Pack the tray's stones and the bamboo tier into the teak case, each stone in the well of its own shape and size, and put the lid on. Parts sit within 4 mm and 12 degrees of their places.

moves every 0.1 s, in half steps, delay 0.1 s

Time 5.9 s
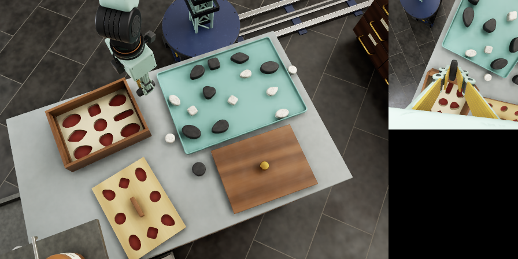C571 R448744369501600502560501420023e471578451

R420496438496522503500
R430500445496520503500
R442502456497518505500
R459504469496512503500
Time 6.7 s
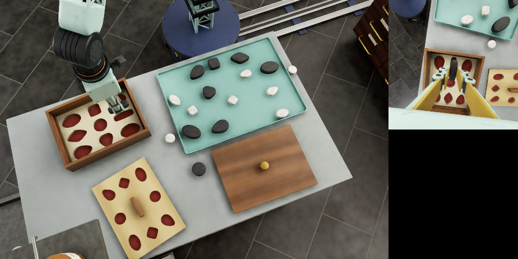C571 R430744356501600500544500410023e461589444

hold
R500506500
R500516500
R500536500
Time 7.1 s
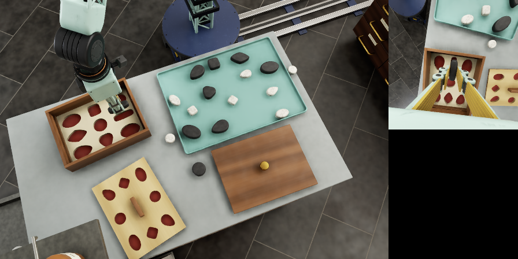C571 R430745356500600500545500410023e461589444

R500554500
R500560500
R500554500498502500500
R500540500
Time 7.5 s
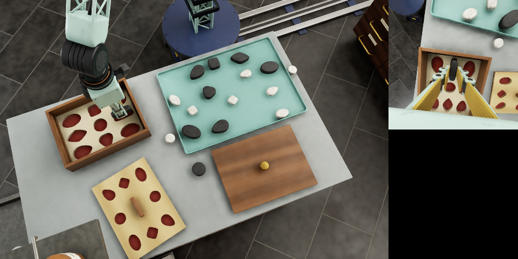C571 R430757356501600501544500410023e460595439

R500528500
R500518500
R500514500
R500510500
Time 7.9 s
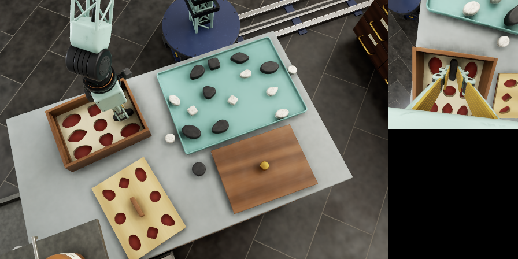C571 R430762356500600500544500410023e459598438

hold
R500502500
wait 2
R500500500500500500514
R500500500500500500506
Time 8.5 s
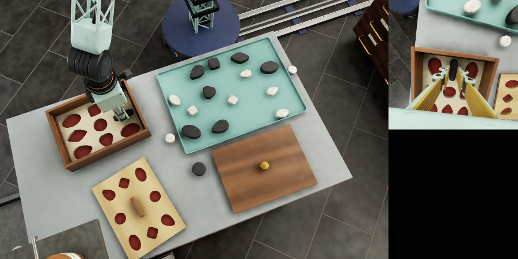C571 R430763356500600500544500410023e459598438

hold
hold
R500498500
R500494500
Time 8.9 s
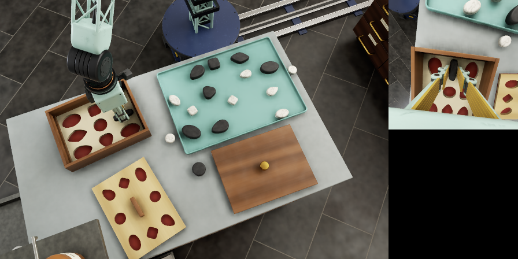C571 R430763356500600500544500410029e459598438

R500480500
R502464500
R510450500
R522442498
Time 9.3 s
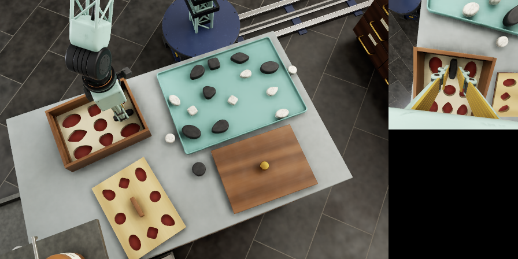C571 R430759355500600500544499410029e460596439

R540446496
R562460492502498500500
R582478490502498500535
R596492489
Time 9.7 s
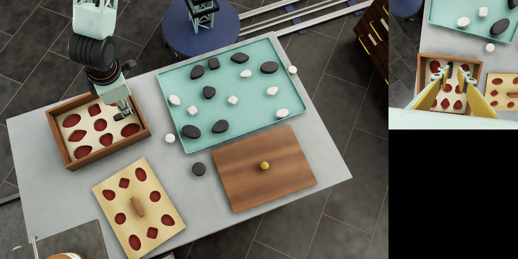C571 R440747354500600499544499410029e468588442

R604500487500498500500
R607502487
R607502487502498500500
R607502487502498498500
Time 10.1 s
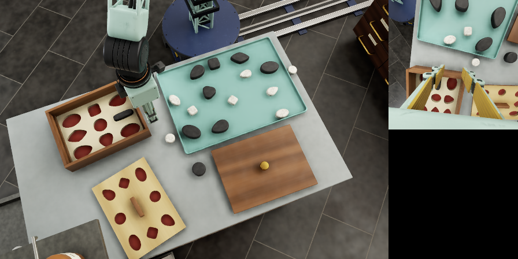C571 R462747352499600500545500411064e482587440

R607504487
R606502489500498498500
R606502487
R607502487500498498500
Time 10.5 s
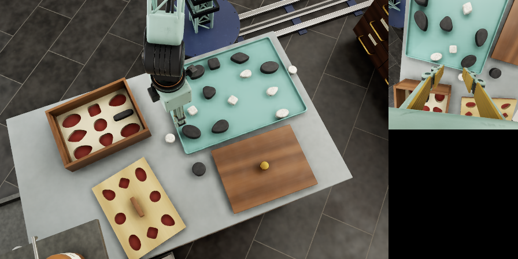C571 R481748350499600500546501411064e491587439

R606502487
R604504487
R596510489499498496500
R584520489
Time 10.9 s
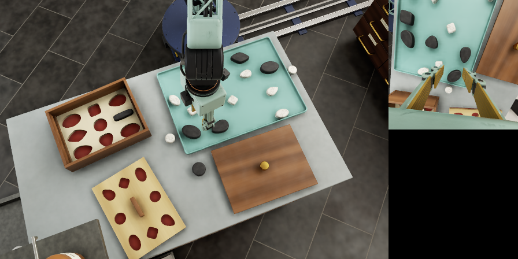C571 R503748347499600500547501412064e504588437

R566526491500498498500
R544530495500498498500
R524524499
R508518498
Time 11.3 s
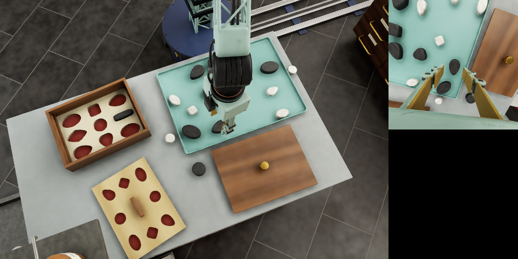C571 R518753345499600500548501412064e513592435

hold
R498504500
hold
R500500500
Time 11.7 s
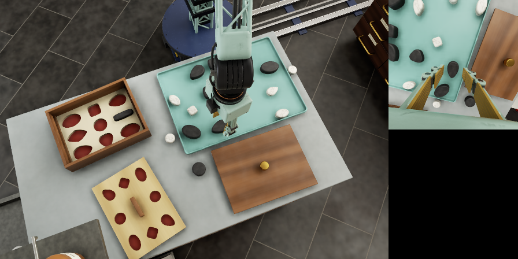C571 R519755345500600500548500412064e513593434

hold
R500502500
R500506500
R500516500
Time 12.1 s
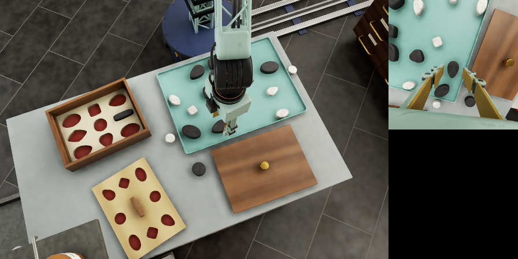C571 R519756345500600500548500412064e513593434

R500524502
R498530502
R498526500
R500518498
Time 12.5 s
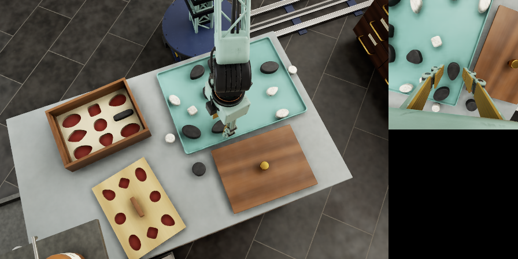C571 R519761345500600500548500412064e513596431

R500510500
R500504500
hold
hold
R500500500500502500474
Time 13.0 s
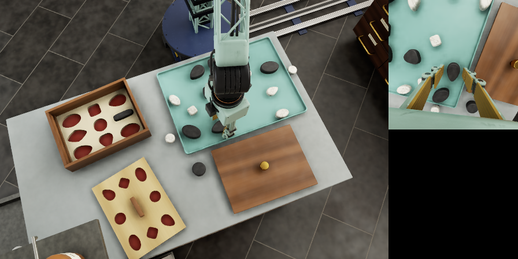C571 R519763345500600500548500412064e513597431

hold
R500500500500500500500
hold
hold
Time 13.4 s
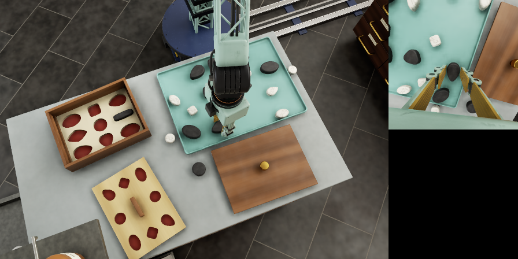C571 R519763345500600500548500412043e513597431

hold
R500498500
R500492500500500500495
R498478500
R496460501
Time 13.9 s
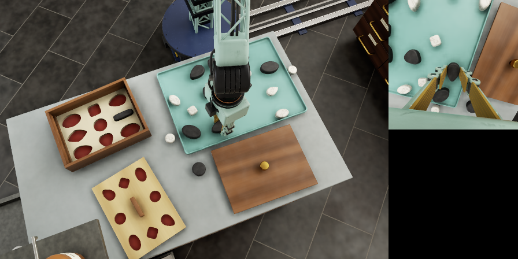C571 R519762345500600500548500412043e513597431

R483448505
R465442509502500502500
R440450514506500501500
R416464519509502502500
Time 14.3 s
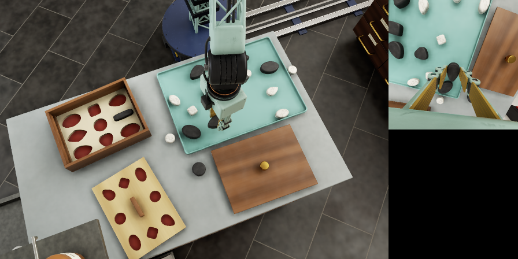C571 R514751346499600500548500412043e511591435

R399480524509502502500
R391488526509502504500
R389490528509502506500
R389492526509502506500
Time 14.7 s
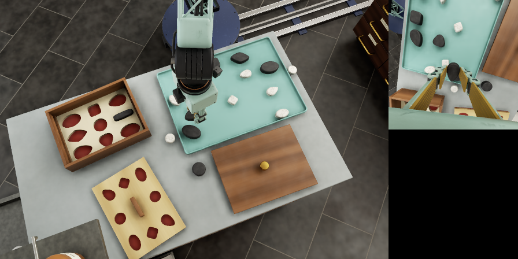C571 R493747351499600505547505412043e500587438

R387492529507500507500
R387490527507500507500
R387490527507502507500
R389490526509502506500
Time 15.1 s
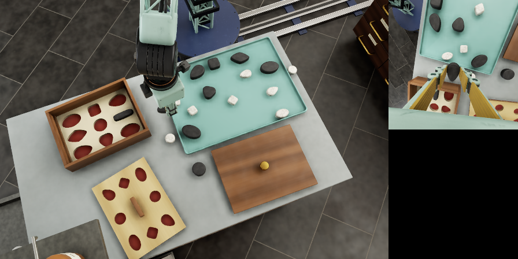C571 R469745357496599510546511412043e488587439

R389492526510502508500
R389490526508500509500
R391492526507500507500
R393494525507500507500
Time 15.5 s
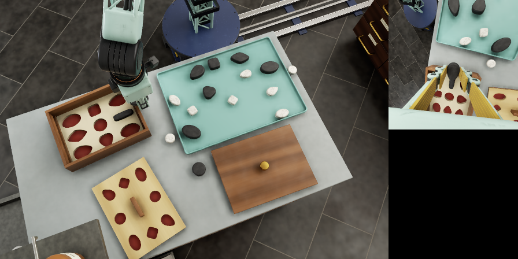C571 R444743363493598516545517412043e473588441

R407498523507502507500
R428500518505502507500
R451502512505500507500
R475504505
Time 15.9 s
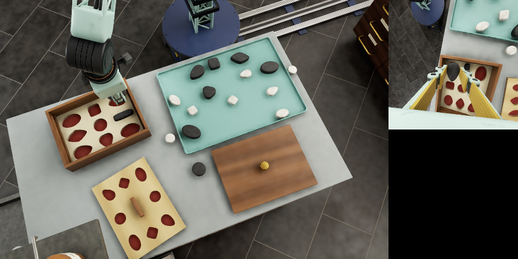C571 R429743367492598520543522412043e465590441

R490502502
hold
hold
hold
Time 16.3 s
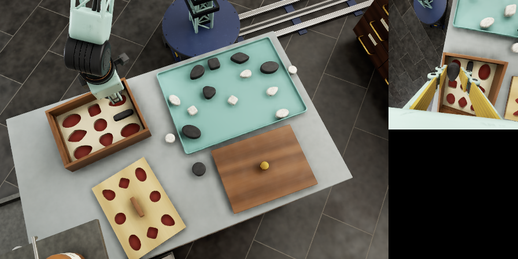C571 R427743368489597521543524413043e465591441

R500506500
R500516500
R498534502
R497550505
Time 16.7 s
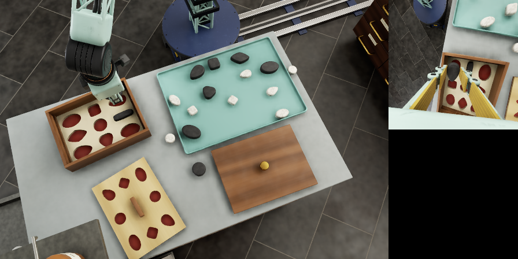C571 R427745368490597521543524413043e464592440

R497558505
R499552504
R498538502
R498526502
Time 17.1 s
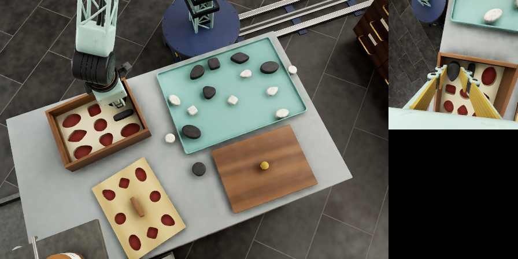C571 R426756369490597522543524413043e463598437

R498516500
R500512500
R500508502
R500504502
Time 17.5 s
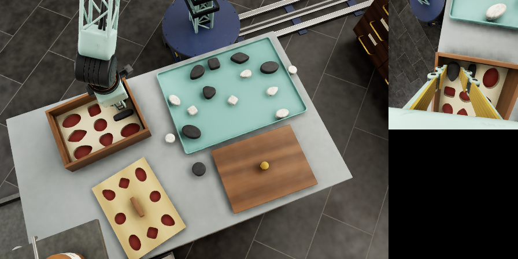C571 R426760369490597521543524413043e462600435

hold
hold
R500500500500500500515
R500500500500500500506
hold
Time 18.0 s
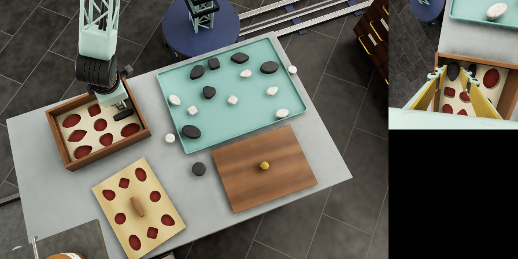C571 R426761369490597521543523413043e462600435

R500500500
R500498500
R500494500
R502478498
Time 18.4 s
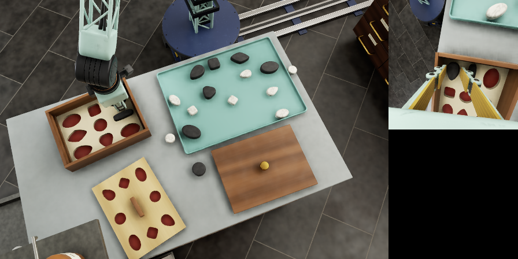C571 R426760369490597521543524413049e462600435

R501460496
R509442496
R518432498
R538436505498502498517
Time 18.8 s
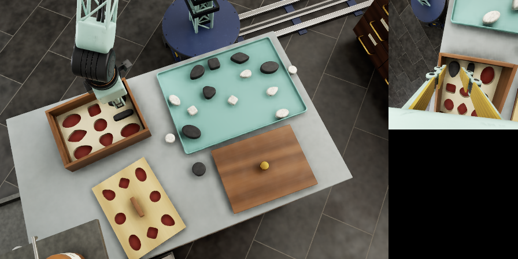C571 R427751368489597521543523413049e463596438

R559452511498504498500
R581476518498504498500
R598496521498506498500
R606504528498506498500
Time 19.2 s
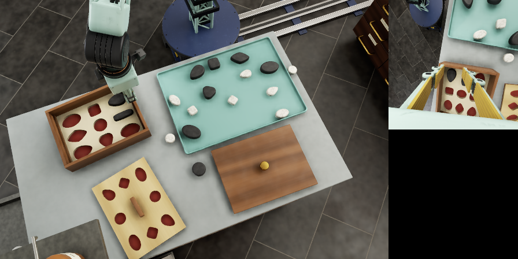C571 R443743372490598518540520411066e474584444

R608508529497506496500
R610508529495506497500
R608506529495506497500
R610508529497506495500
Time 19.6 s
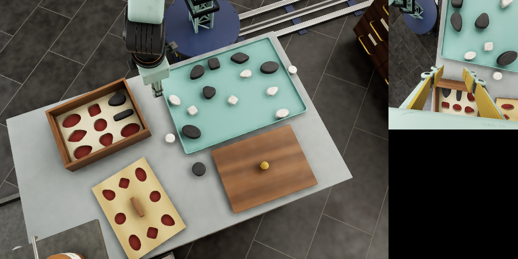C571 R466745378491599514537517409066e486577448

R610510529497506495500
R610510529497508495500
R610506529497506495500
R608508529497506495500
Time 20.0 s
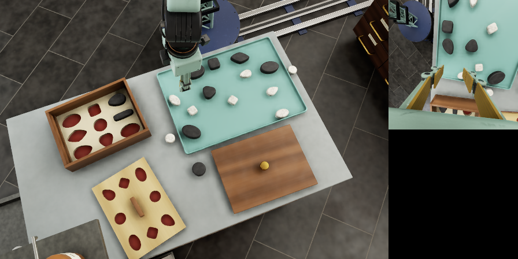C571 R488746384492599511533513406066e499573451

R610508529495506495500
R609508527495508495500
R610508529497506495500
R608510529497506495500
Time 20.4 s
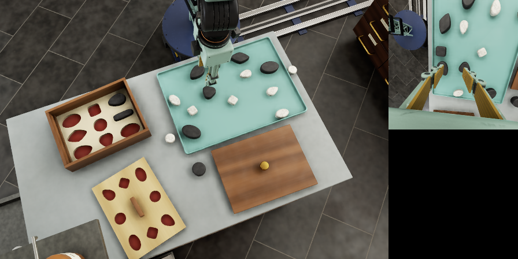C571 R508748389494599508529510405066e508570454

R609510527496506493500
R610508529496506493500
R607508527497506495500
R610508529497506495500
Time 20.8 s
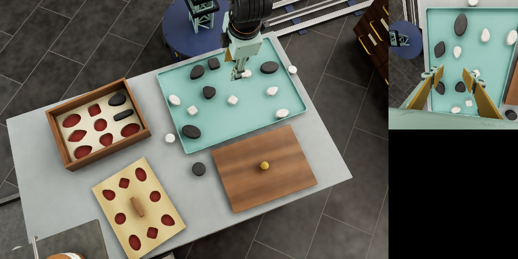C571 R531750395496600505525506403066e521569457

R609508527496506493500
R606510528496506493500
R599512527495506495500
R586514522497506495500
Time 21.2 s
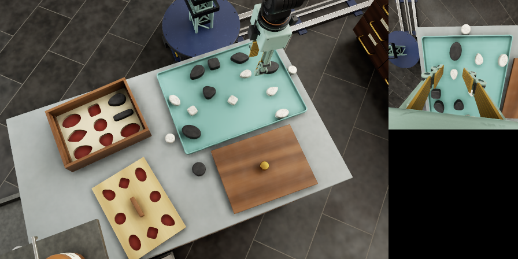C571 R555752402497600501520502402066e538568461

R564516516497504495500
R538516509499502494500
R519512504
R508506500
